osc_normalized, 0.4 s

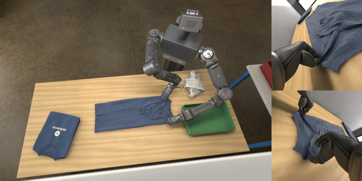R 346 67 52, 0 0 -100, 97 -25 0, 42, tips 11 12 104, 19 66 106, 3 66 105, -10 66 102, -23 68 92. L 528 171 19, 2 -3 -100, -59 81 -3, 0, tips 13 -35 103, 18 -43 106, 3 -43 105, -11 -38 103, -23 -40 92. Base. Camera 971 43 1320, -40 -18 -90, -42 91 1

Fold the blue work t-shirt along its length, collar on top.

[0.003, -0.002, -0.029, -0.010, -0.010, -0.070, -0.01, 0.008, 0.006, 0.003, -0.006, -0.004, 0.001, 0.000, 0.000, 0.000, 0.000, 0.000, 0.000, 0.000, 0.000, 0.000, 0.000, 0.000, 0.000, 0.000, 0.000, 0.000, 1.00, 0.000, 0.000, 0.000, 0.000, 0.000, 0.000, 0.000, 0.000, 0.000, 0.000, 0.000, 0.000, 0.000, 0.000, 0.000, 0.000, 0.000, 0.000]
